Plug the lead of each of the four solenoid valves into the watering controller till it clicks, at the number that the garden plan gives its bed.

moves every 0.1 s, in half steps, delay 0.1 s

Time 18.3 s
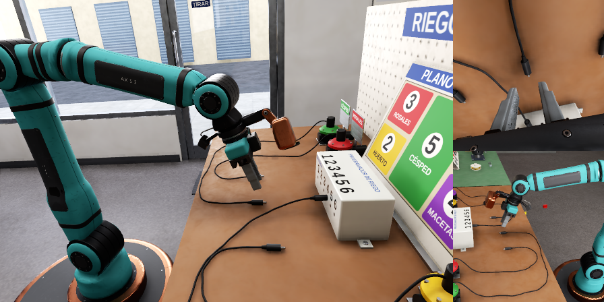C524 R511591405534594496513500599030

hold
hold
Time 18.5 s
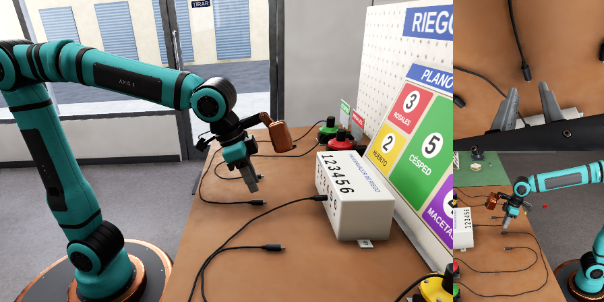C524 R510593406534594496513500599030

hold
R500516500500502500500
R504536499
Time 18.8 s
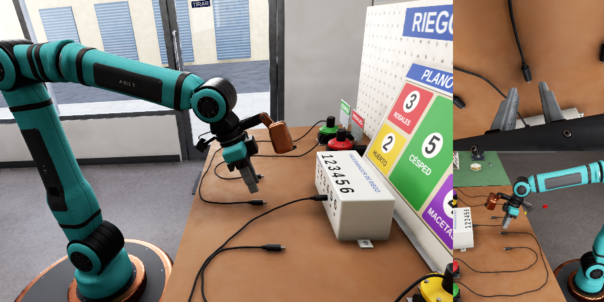C524 R510593406534594496513500599030

R504552499
R502552499
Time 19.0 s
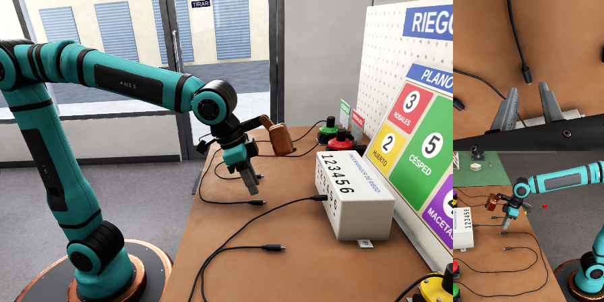C524 R511595406534594495513500599030

R498538501
R498526501
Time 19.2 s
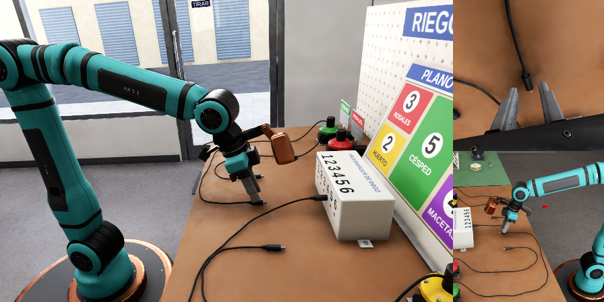C524 R511600405534594495513500599030

R498512501
hold
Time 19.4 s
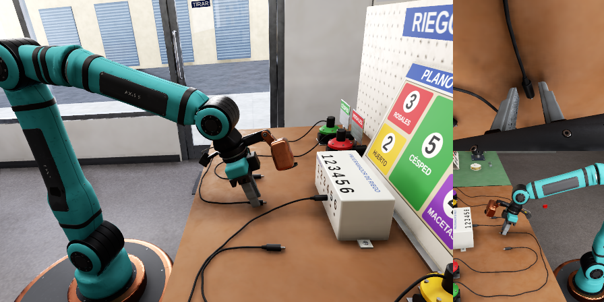C524 R511603406534594496513500599030

R498500501
hold
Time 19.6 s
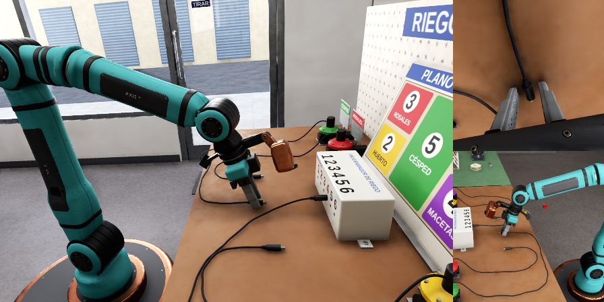C524 R511604406534594495513500599030

hold
R498498501500500500470
hold
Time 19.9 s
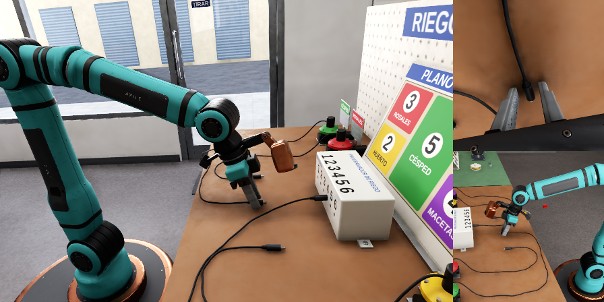C524 R511604406534594495513500599030

hold
hold
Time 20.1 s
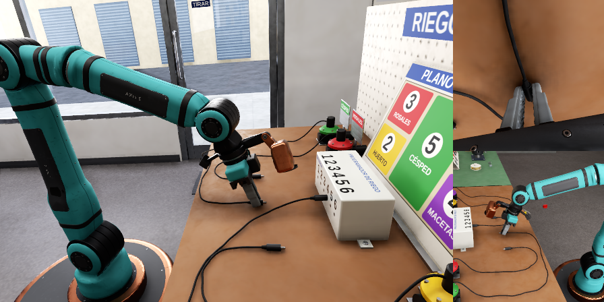C524 R511604406534594495513500599013

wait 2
R503480497
R513462489
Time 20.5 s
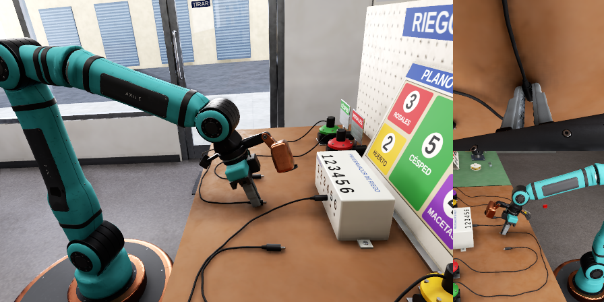C524 R511604406534594495513500599012

R533448473500498500500
R555446455500496500500
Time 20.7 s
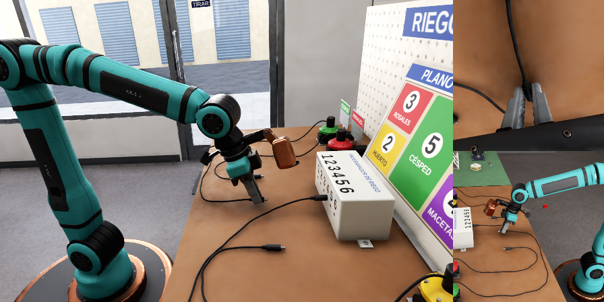C524 R513600405534594495513500599012

R574458441500494500500
R584468435499492498500
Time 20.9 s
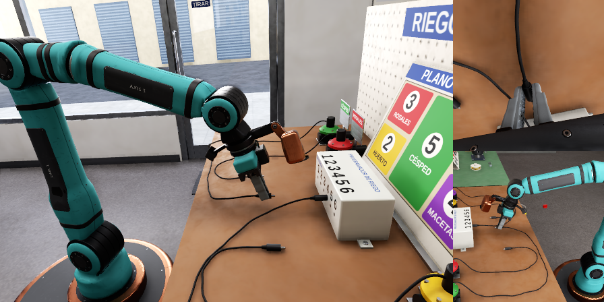C524 R518596400534594496512500599012

R586482435499494498500
R584492442499494498500
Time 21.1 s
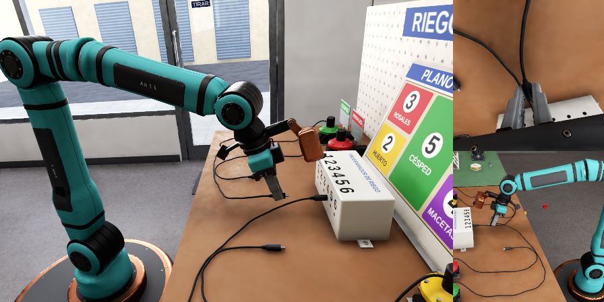C524 R525594395534594497510500600012

R575500451
R563506466
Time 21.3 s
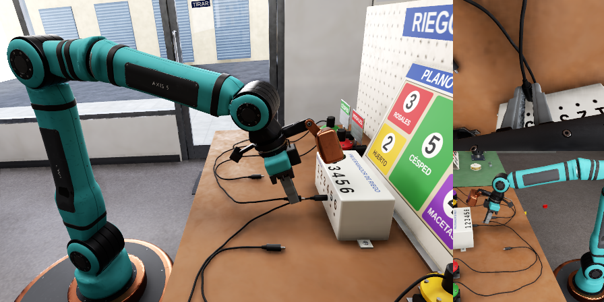C524 R533593390534594498508500600012

R546508479
R532508490
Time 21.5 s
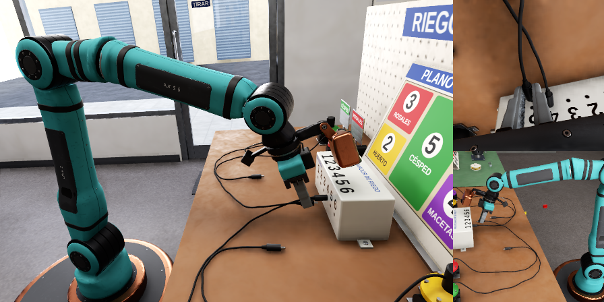C524 R539594386534594498508500600012

hold
R506500500
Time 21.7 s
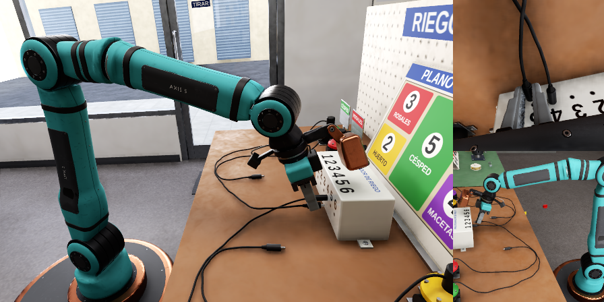C524 R541595386534594498508500600012

hold
hold
hold
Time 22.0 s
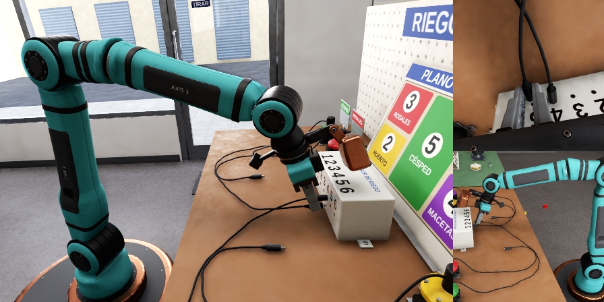C524 R542595385534594498508500600012

R501496502
R504496501499500503500
R509496501
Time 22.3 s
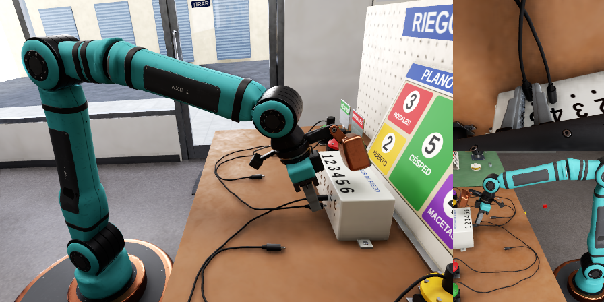C524 R542595385534594497508500600013

R513498500
R513498500
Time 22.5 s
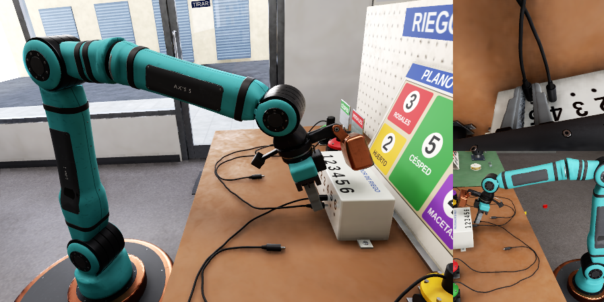C524 R543595385533594497508500600013

R511498501
R511496501
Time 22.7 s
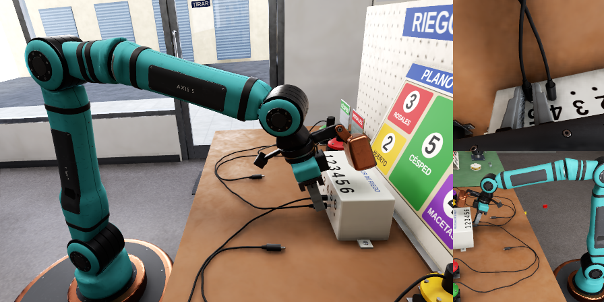C524 R544595385533594497508500600013

R513496500
R516496499
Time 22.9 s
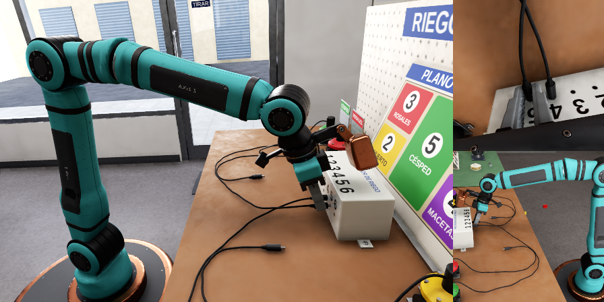C524 R545595385532595497508500600013

R516498499
R516498499
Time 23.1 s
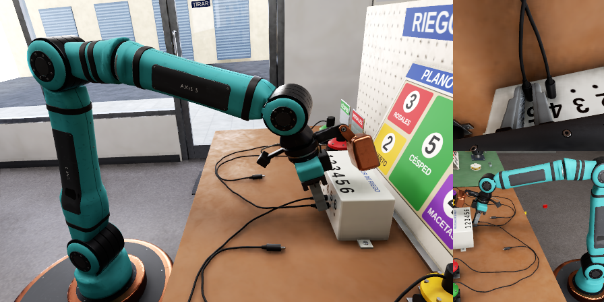C524 R545595385532595497508500600013

hold
hold
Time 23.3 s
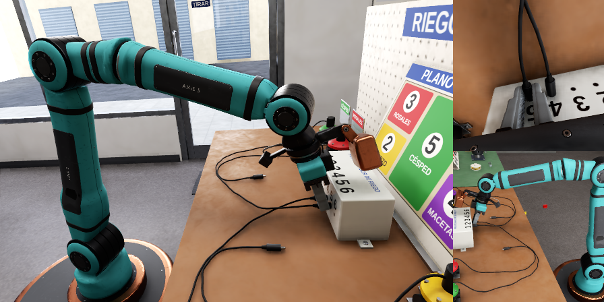C524 R546595385532595497508500600013

hold
R502498499
R496498501
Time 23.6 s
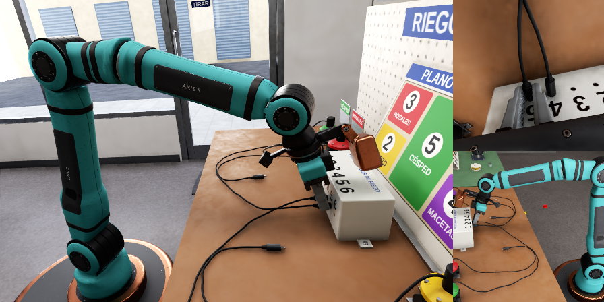C524 R546595385532595497508500600013

hold
R494496502
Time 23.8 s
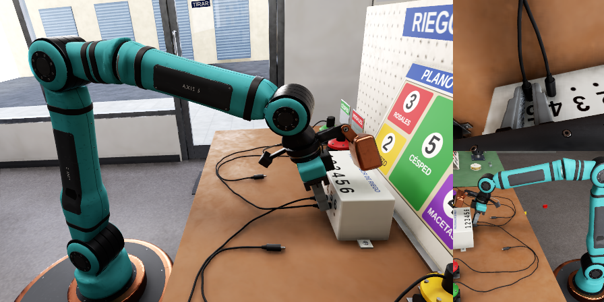C524 R546595385532595497508500600013

hold
hold
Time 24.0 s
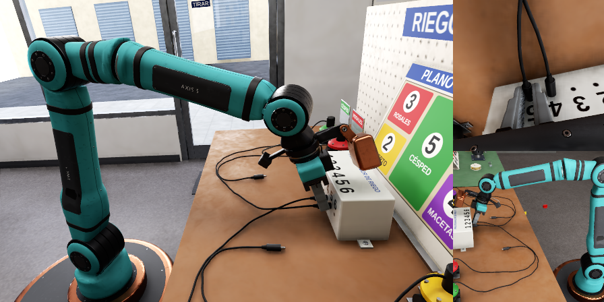C524 R546595385533594497508501600013

R496496501500500500510
R498496501
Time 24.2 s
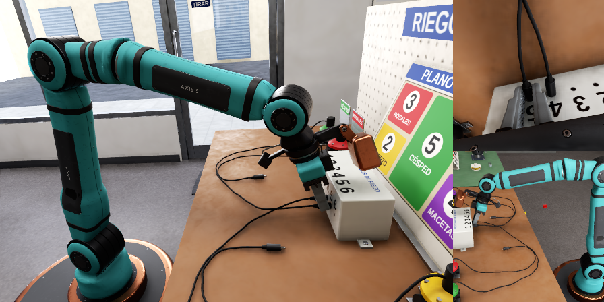C524 R546595385534594497508500600013

hold
hold
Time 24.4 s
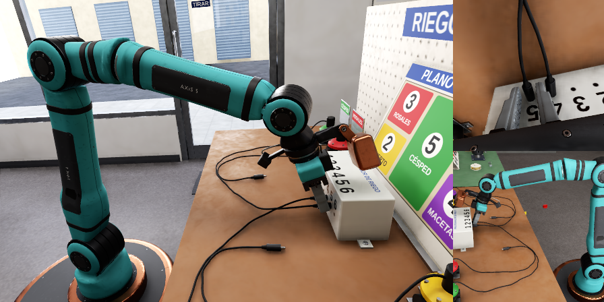C524 R546595385533594497508500600023

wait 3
R490480501
R480466498
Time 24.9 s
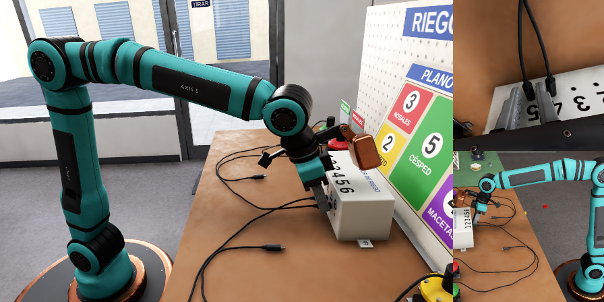C524 R546595385533594497508500600023

R455454483
R433458467
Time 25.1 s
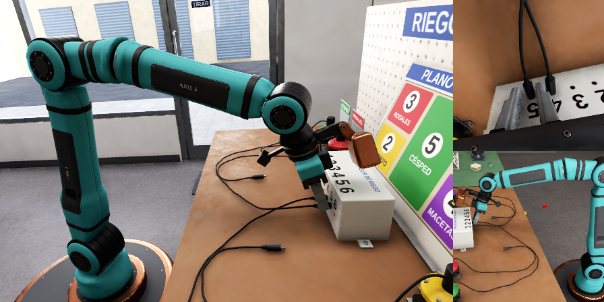C524 R545593385533594497508500600023

R413470452500502500500
R407482444500504500507
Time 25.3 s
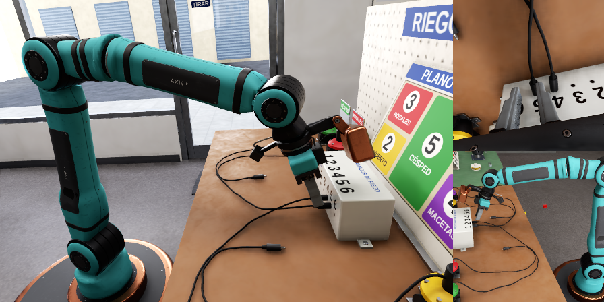C524 R540589383533594497508500600023

R405494440499504498500
R407504439499504498500
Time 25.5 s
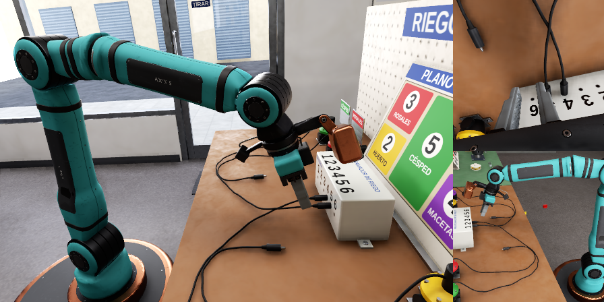C524 R532587378534594497509500600030

R417512444
R431518455
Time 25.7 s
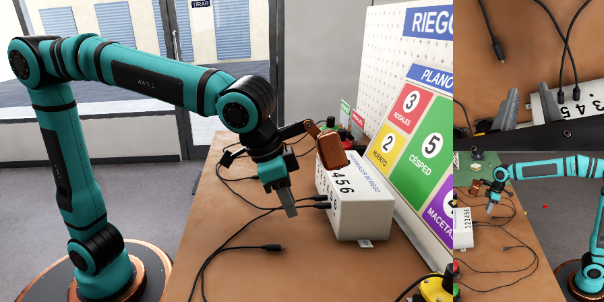C524 R524588372534594497510500600030

R452522469
R469522482
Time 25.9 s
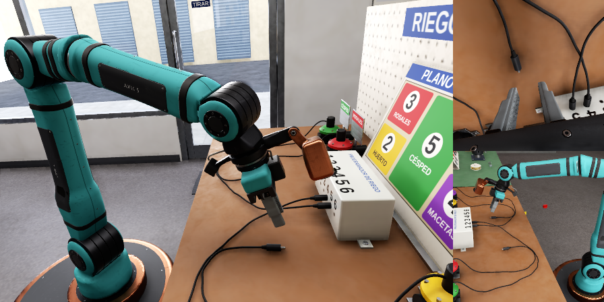C524 R518589367535594497510500599030

hold
R494506500
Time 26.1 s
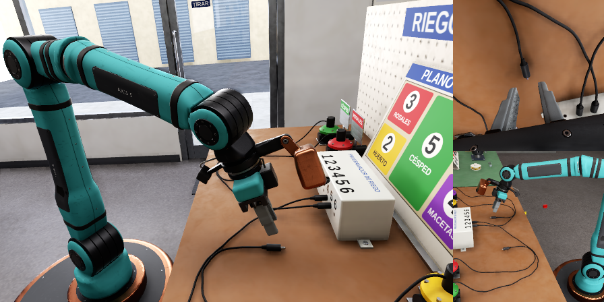C524 R515592365535594496510500599030

R498498501500502500500
hold
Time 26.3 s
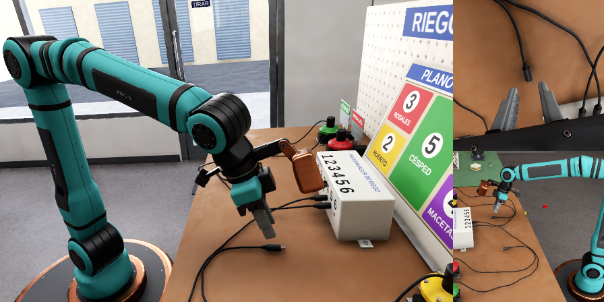C524 R514593365534594496510500599030

hold
R503516501500504500500
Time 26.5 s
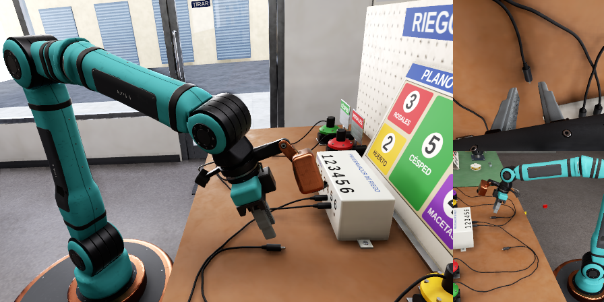C524 R514593365534594496511500599030

R507534502500506500500
R507550502500506500500
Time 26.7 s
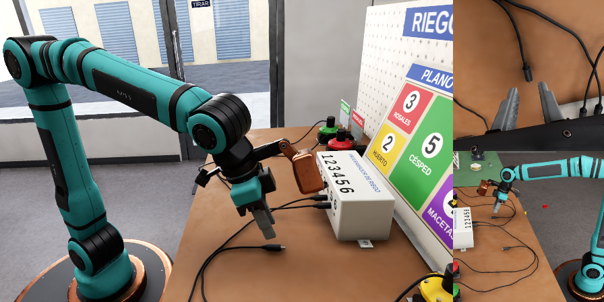C524 R514593365534594496512500599030

R503550503
R501540502498502501500
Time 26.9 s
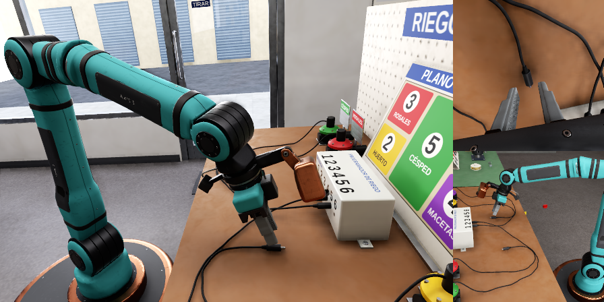C524 R515598365534594496514500599030

R499528503
R498514501
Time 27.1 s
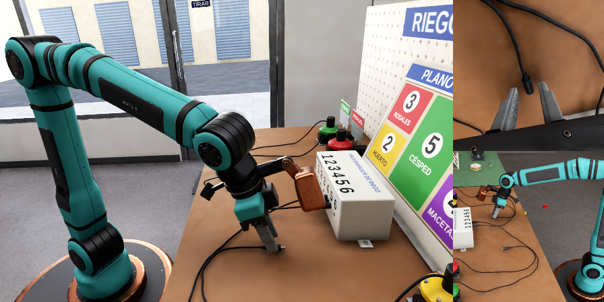C524 R516602365534594495514500599030

hold
R498498501
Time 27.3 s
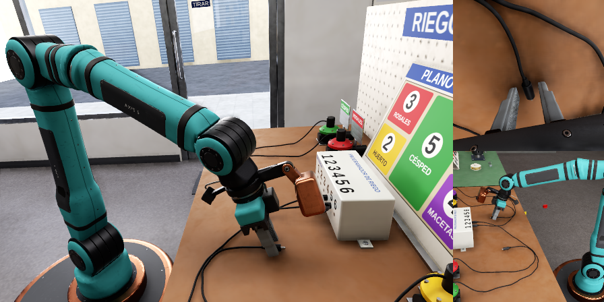C524 R516604365534594495515500599030

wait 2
R499498503500500500470
hold
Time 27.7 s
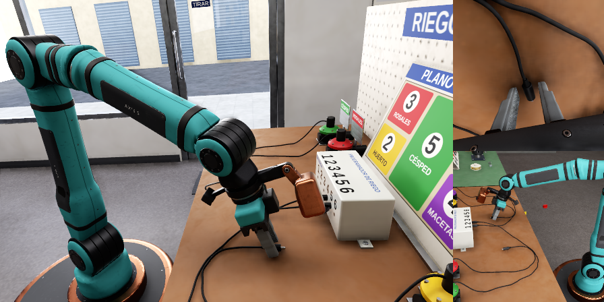C524 R516604365534594495515501599030

hold
hold
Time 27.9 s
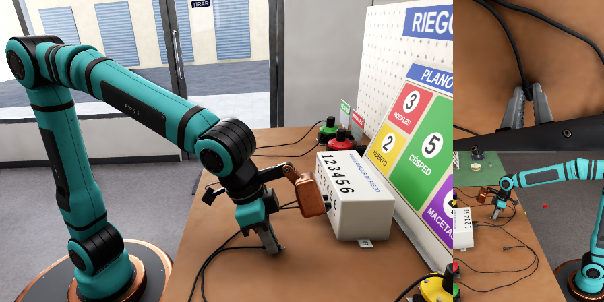C524 R516604365534594495515500599013

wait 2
R504480511
R510462526
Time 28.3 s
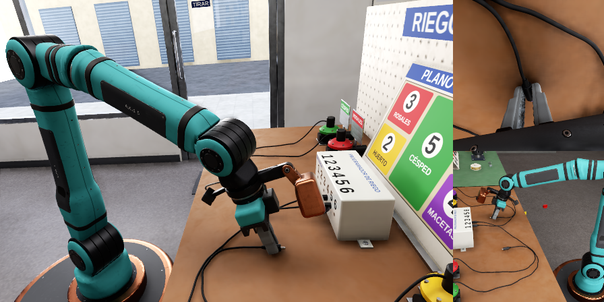C524 R516604365534594495515500599012

R524450555
R536452581500498500500
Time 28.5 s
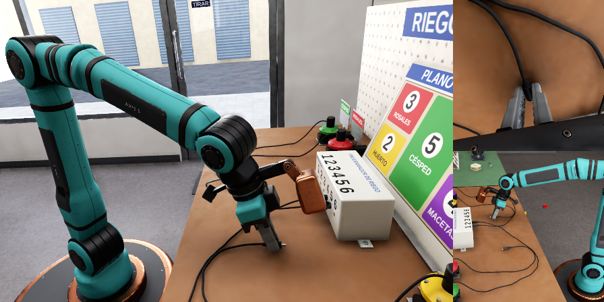C524 R516602366534594495515501599012

R548460600502494499500
R555468606502492499500
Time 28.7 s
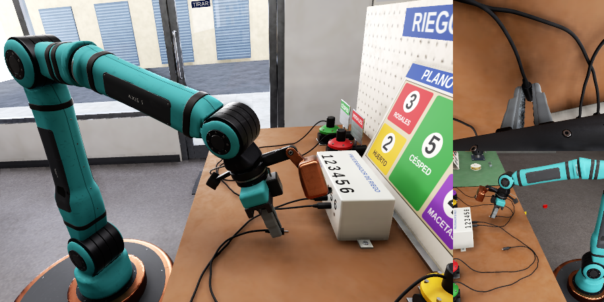C524 R519598372533594494514501599012

R558478610502492499500
R560486609501492497500
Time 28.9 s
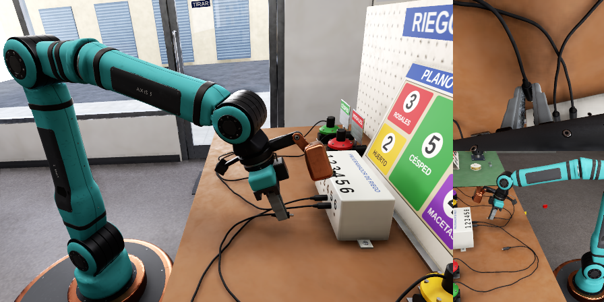C524 R524595382533594495512501599012

R561490607
R561496600501496497500
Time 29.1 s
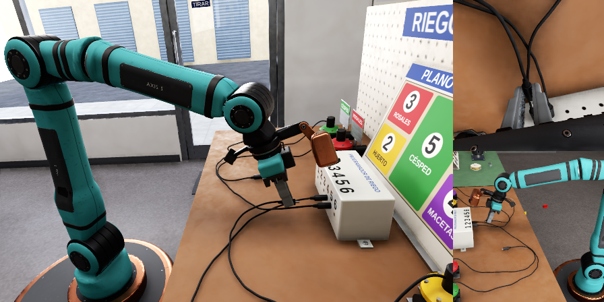C524 R529593391533594496510501599012

R559502586
R555508567502498499500
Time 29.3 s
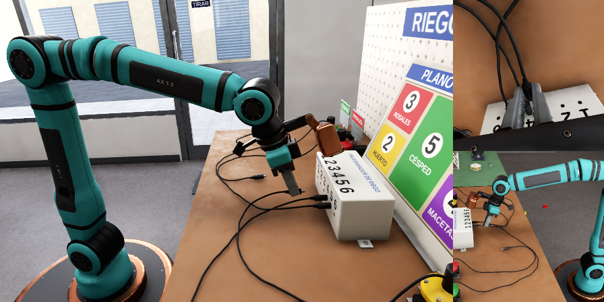C524 R534593400534594497509500600012

R543508543
R531510526
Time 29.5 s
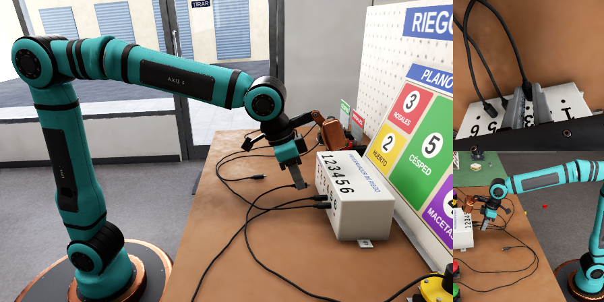C524 R539594406534594497508500600012

R516506512
hold
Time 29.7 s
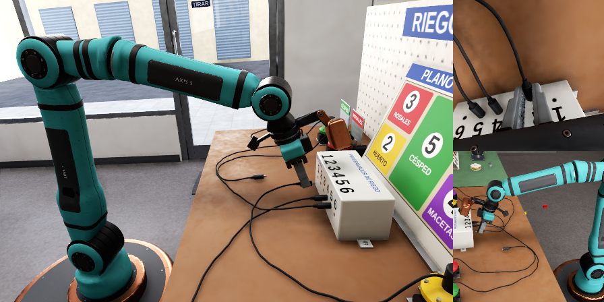C524 R543595409534594497508500600012

hold
hold
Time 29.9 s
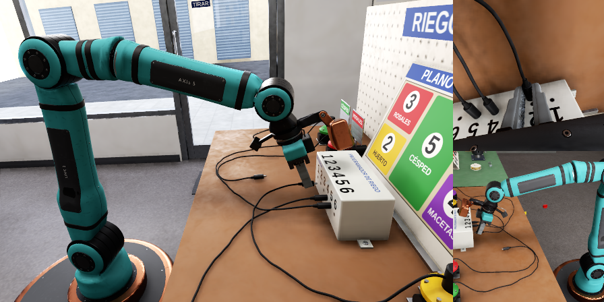C524 R544595410534594498508500600012

R502498499
R506498498499500503500
R510498499
